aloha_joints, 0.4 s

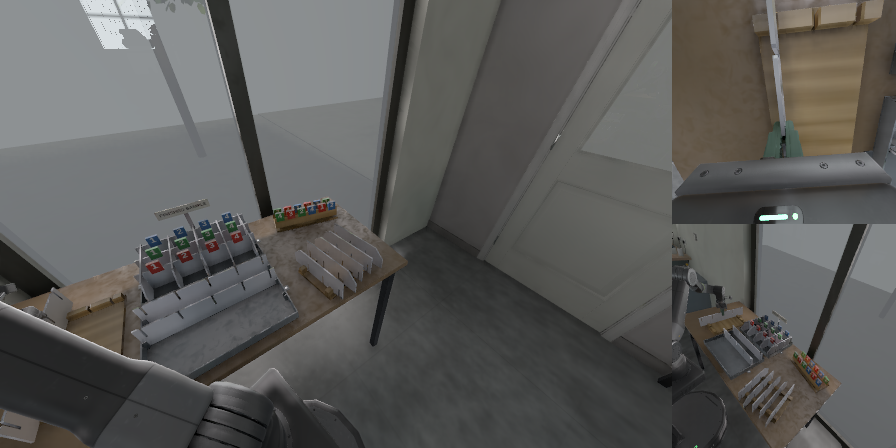R joints -30 56 60 0 64 45, 642 257 85, 1 0 -100, -26 -97 0, 4. Torso joints 448. Base. Head -49 38. Camera -110 -63 702, 52 -59 -62, -75 -66 0
[-0.518, 0.971, 1.051, 0.001, 1.111, 0.781, 0.04, 0.448, 0.000, 0.000, 0.000, -0.849, 0.670]

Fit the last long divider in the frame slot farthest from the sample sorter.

[-0.504, 0.858, 1.086, 0.001, 1.188, 0.690, 0.00, 0.448, 0.000, 0.000, 0.000, -0.849, 0.670]
